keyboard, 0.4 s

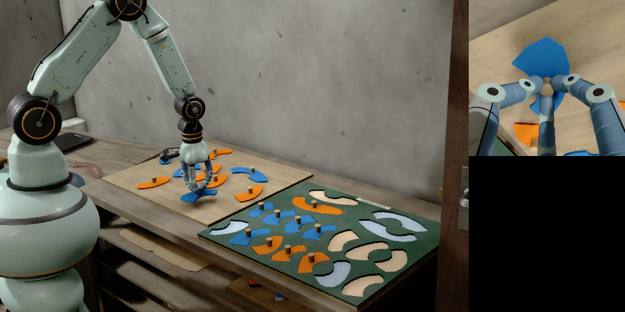R -158 757 1732, 0 100 0, 13 0 99, 12, tips 0 -13 146, 12 7 147, -13 7 146. Base. Camera 817, -2 36 93, 100 6 0

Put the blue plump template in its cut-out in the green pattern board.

> d19 r18 s33 e33 x12 thumb 0 2 -1 index -2 -2 -3 middle 3 -2 -2
